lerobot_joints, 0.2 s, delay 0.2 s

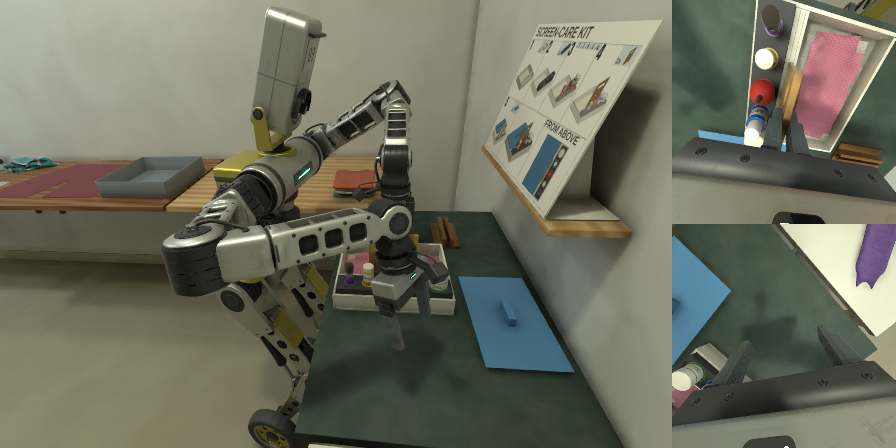R joints 118 65 -113 110 -92 82 -116, 454 -323 152, 24 -9 -97, -34 -94 0, 90. L joints 122 -1 -110 90 -56 73 91, 371 -73 166, 0 0 -100, -20 98 0, 7. Torso joints 343. Base. Camera 499 -783 619, -32 81 -49, 94 33 -6
{"right_j1.pos": 118.2, "right_j2.pos": 65.2, "right_j3.pos": -113.1, "right_j4.pos": 110.3, "right_j5.pos": -91.6, "right_j6.pos": 81.9, "right_j7.pos": -116.2, "right_grip.pos": 82, "left_j1.pos": 122.1, "left_j2.pos": -0.9, "left_j3.pos": -109.9, "left_j4.pos": 89.8, "left_j5.pos": -56.0, "left_j6.pos": 72.7, "left_j7.pos": 91.2, "left_grip.pos": 7, "t1.pos": 342.6, "forward.pos": 0.0, "left.pos": 0.0, "turn_left.pos": 0.0}

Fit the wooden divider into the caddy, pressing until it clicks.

{"right_j1.pos": 118.1, "right_j2.pos": 65.2, "right_j3.pos": -113.1, "right_j4.pos": 110.3, "right_j5.pos": -91.7, "right_j6.pos": 81.9, "right_j7.pos": -116.1, "right_grip.pos": 82, "left_j1.pos": 121.9, "left_j2.pos": -1.0, "left_j3.pos": -110.1, "left_j4.pos": 89.9, "left_j5.pos": -56.2, "left_j6.pos": 72.5, "left_j7.pos": 91.3, "left_grip.pos": 26, "t1.pos": 342.8, "forward.pos": 0.0, "left.pos": 0.0, "turn_left.pos": 0.0}
